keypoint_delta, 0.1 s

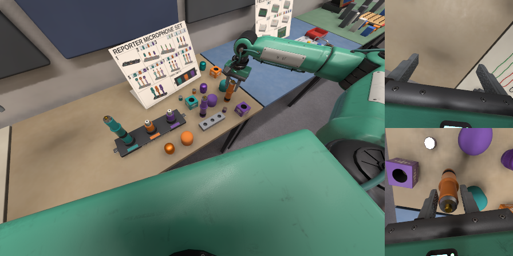R 203 468 520, 1 100 0, -82 1 57, 42. L -555 266 171, 0 100 -1, -58 -1 -82, 110. Base. Camera 565, 0 86 50, 100 0 0

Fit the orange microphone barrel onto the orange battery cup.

R500500500481500513518499487 L500500500 B500500500
